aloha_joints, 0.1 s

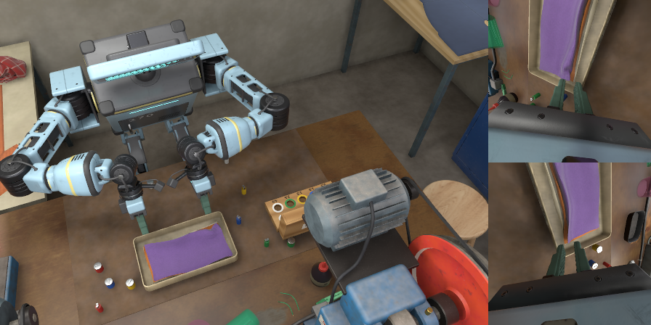R joints 131 38 -88 113 72 -87 -15, 564 -148 96, 42 0 -91, 91 0 42, 18. L joints 130 22 -87 104 70 -90 -9, 566 52 97, 42 1 -91, -91 0 -42, 18. Torso joints 265. Base. Camera 1292 -89 1239, -58 22 -78, 37 93 -1
[2.269, 0.386, -1.517, 1.812, 1.225, -1.578, -0.152, 0.16, 2.279, 0.671, -1.531, 1.967, 1.253, -1.512, -0.267, 0.17, 0.265, 0.000, 0.000, 0.000]

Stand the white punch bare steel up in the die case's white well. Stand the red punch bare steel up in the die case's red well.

[2.267, 0.392, -1.515, 1.820, 1.229, -1.578, -0.155, 0.16, 2.277, 0.675, -1.528, 1.962, 1.252, -1.509, -0.260, 0.17, 0.265, 0.000, 0.000, 0.000]
